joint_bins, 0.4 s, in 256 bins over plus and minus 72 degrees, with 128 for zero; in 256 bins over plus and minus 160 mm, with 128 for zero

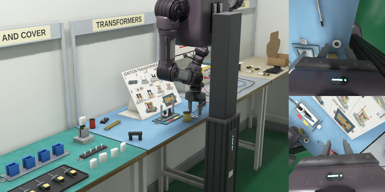R joints -38 96 -24 120 -9 -7 53, 286 -312 162, 26 33 -91, 77 -63 0, 40. L joints 6 -5 -81 70 -20 -75 10, 143 -162 36, 0 0 -100, -100 0 0, 53. Torso joints 946. Base. Camera -913 1665 774, 59 -75 -29, -79 -61 -1

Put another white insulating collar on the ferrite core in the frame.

128 128 128 128 128 128 128 92 129 126 126 120 130 134 128 122 128 128 128 128
